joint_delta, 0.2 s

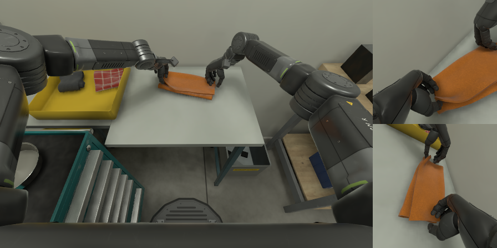R joints 78 18 -81 43 95 -60 -36, 641 -130 26, -8 -11 -99, 57 81 -14, 20, tips 15 29 124, 21 64 126, 5 64 125, -12 65 122, -28 67 110. L joints 97 21 -121 70 69 -35 58, 655 105 46, 7 -2 -100, -98 20 -7, 23, tips 15 -28 124, 21 -66 125, 4 -66 125, -13 -66 122, -27 -69 109. Torso joints 333. Base. Head 0 55. Camera 73 0 533, 56 0 -83, 0 -100 0

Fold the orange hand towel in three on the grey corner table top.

R499499500499500500499502t500500500i500501500m500501500r500500500l500500500 L500500500500500500500492t500496500i500505500m500505500r500506500l500505500 B500500500
